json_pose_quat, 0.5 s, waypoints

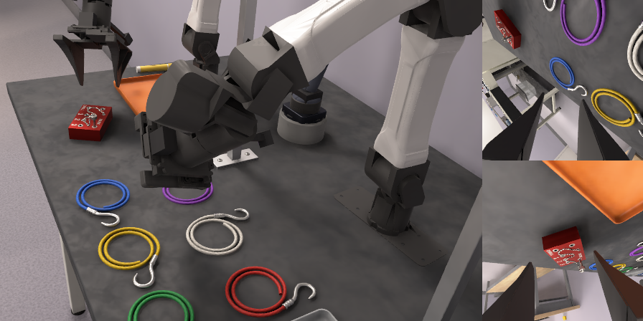R 335 -269 828, 33 49 -81, -76 64 9, 75. L 375 128 862, 29 -69 -67, 24 73 -64, 45. Camera 655 660 1274, -51 -67 -55, -83 56 9
{"right": {"position": [0.335, -0.269, 0.828], "rotation": [0.262, -0.386, 0.868, 0.168], "gripper": 0.075}, "left": {"position": [0.375, 0.128, 0.862], "rotation": [0.184, 0.059, 0.911, -0.365], "gripper": 0.045}}

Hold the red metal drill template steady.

{"right": {"position": [0.337, -0.270, 0.826], "rotation": [0.262, -0.398, 0.864, 0.163]}, "left": {"position": [0.390, 0.024, 0.851], "rotation": [0.219, 0.440, 0.798, -0.349]}}
